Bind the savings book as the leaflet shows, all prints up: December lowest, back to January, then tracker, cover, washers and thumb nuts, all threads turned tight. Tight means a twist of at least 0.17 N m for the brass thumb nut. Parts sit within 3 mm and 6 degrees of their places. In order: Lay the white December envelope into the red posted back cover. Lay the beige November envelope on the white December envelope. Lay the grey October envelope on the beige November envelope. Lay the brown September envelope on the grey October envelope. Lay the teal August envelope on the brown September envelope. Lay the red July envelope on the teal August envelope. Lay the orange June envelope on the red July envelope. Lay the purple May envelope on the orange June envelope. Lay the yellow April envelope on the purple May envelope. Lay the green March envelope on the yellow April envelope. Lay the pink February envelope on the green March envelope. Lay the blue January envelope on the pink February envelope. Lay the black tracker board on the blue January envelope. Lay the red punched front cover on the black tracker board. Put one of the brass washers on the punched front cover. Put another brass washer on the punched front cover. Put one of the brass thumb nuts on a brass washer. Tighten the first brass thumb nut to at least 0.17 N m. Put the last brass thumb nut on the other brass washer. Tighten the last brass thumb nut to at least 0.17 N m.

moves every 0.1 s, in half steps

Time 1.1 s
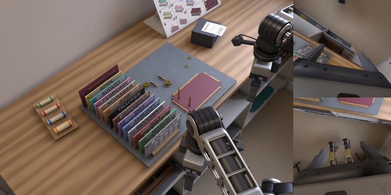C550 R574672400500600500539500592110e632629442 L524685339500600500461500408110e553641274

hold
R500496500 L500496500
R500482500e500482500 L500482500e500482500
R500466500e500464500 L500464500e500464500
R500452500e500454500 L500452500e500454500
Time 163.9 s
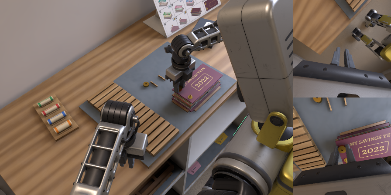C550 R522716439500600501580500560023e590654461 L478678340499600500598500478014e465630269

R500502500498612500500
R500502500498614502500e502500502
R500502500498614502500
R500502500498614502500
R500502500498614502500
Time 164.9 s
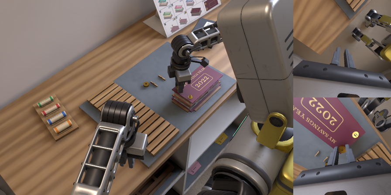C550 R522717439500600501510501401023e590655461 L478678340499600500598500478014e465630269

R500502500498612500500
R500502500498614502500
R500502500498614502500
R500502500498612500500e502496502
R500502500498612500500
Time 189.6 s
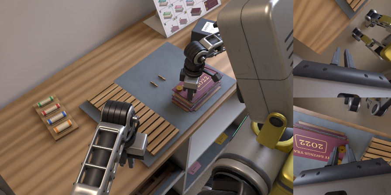C550 R532716429500600500462500408024e597660461 L478678340499600500598500478014e465630269

R502502500498620498500e500496500
R502502500500620498500
R502502500500620500500
R502502500498618500500
R502502500498618498500
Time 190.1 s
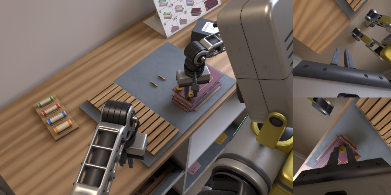C550 R532716429500600500400500493024e597661461 L478678340499600500598500478014e465630269

R500502500498618498500
R500502500500618498500
R500502500500612500500e496498499
R502502500500570500500
R502502500500526500500
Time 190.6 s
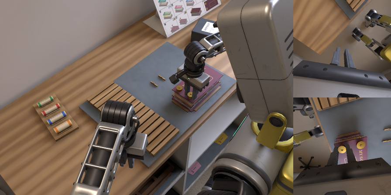C550 R532716429500600500430500571024e597661461 L478678340500600500598500478014e465630269

hold
hold
R500502500500498500510
hold
R500502500500492500500
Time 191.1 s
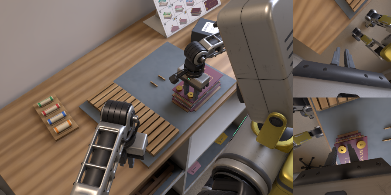C550 R532716429500600500430500571034e597661461 L478678340499600500598500478014e465630269

R500500500500452500500
R500498500500410500500
R500498500500392500500
R500498500500388500500
R500500500500386500500e498492500
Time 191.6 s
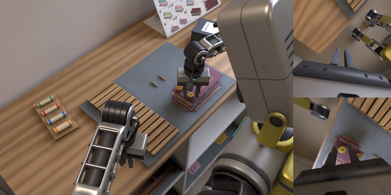C550 R532716429500600499400500493034e597661461 L478678340499600500598501478014e465630269

R500500500500386500500
R500500500500388502500
R500500500500388502500
R500500500500386500500
R500500500502386500500
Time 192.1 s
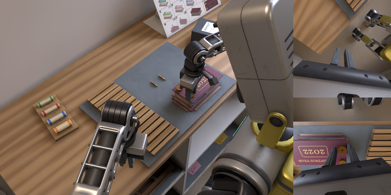C550 R532716429500600499457500410034e597660461 L478678340499600500598500478014e465630269

R500500500500388502500e500490500
R500500500500388500500
R500498500500386500500
R500500500500386500500
R500500500500388500500
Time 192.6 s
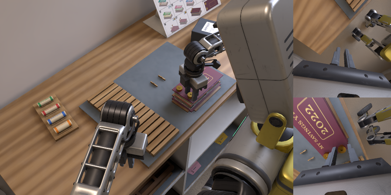C550 R532716429500600500558499418034e597659461 L478678340499600500598500478014e466630269

R500500500500388502500
R500500500500386502500e502494500
R500500500500386500500
R498500500500388500500
R500502500500388500500
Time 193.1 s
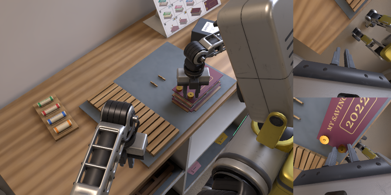C550 R532716429500600499599500510034e597659461 L478678340499600500598501478014e465630269

R500500500500388500500
R500500500502386500500e500494502
R500500500500386500500
R500500500500388500500
R500500502500388500500
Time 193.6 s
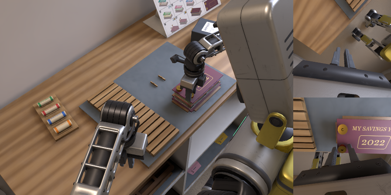C550 R532716429500600500540500592034e597658461 L478678340500600500598500478014e465630269

R500500500500394500500e498490500
R500500500500434500500
R500500500500476502500
hold
hold
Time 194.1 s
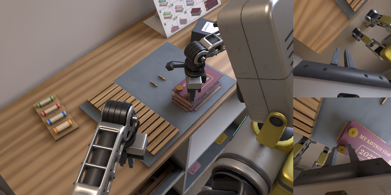C550 R532716429500600500501500600034e597657461 L478678340499600500598501478014e465630269

R500500500500500500466
hold
hold
hold
R500500500500508500500
R500500500500548498500
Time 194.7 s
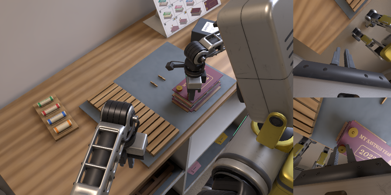C550 R532716429500600500503500600024e597657461 L478678340499600500598500478014e465630269

R500500500500590498500
R500500500500610500500
R500500500500612500500
R500500500500612500500
R500500500500614500500e500500500
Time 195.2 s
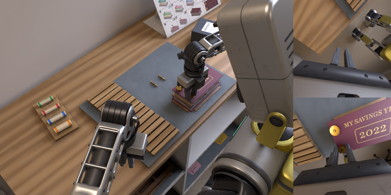C550 R532716429500600500583500556024e597659461 L478678340499600500598500478014e465630269

R500500500500614500500
R500500500500614500500
R500500500498614500500
R500500500498612500500e504498501
R502500500500612500500
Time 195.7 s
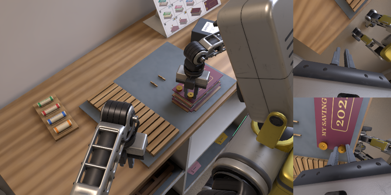C550 R532716429500600499589500455024e597659461 L478678340500600500598500478014e465630269

R502500502500614500500
R502500500500614500500
R502500500500614498500
R502500500498612498500e500498500
R502500500498612500500
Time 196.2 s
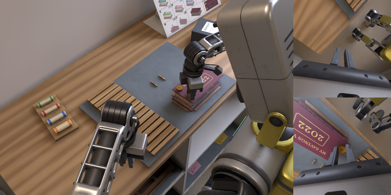C550 R532716429500600500504500400024e597660461 L478678340500600500598500478014e465630269

R502500498500614500500
R502500498500614498500
R502500498498614498500
R502500498498612498500
R502500498498612500500e502500500
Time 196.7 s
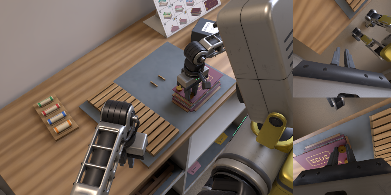C550 R532716429500600500415500448024e597661461 L478678340499600500598500478014e465630269

R502500498498614500500
R500500498498614500500
R500500498498612500500
R500500498500612500500e498498500
R500500498500606500500
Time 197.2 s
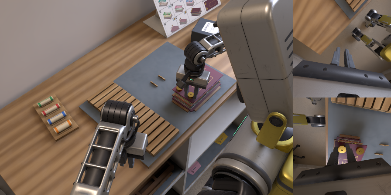C550 R532717429500600500413500548024e597661461 L478678340499600500598500478014e465630269

R500500498498566500500
R500500498498524500500
hold
hold
R500500498500500500510
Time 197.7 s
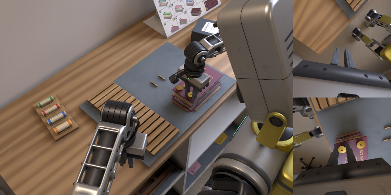C550 R532717429500600500431500572024e597662461 L478678340499600500598500478014e465630269

hold
hold
hold
R500500500500492500500
R500500500500452500500
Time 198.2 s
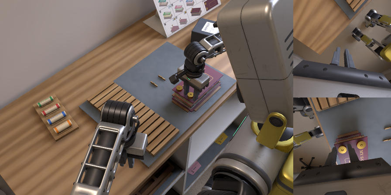C550 R532717429500600500429500571034e597662461 L478678340499600500598501478014e465630269

R500500500500410500500
R500500502500392500500
R500500502500388500500
R500500500500386500500e498492500
R500500500500386500500
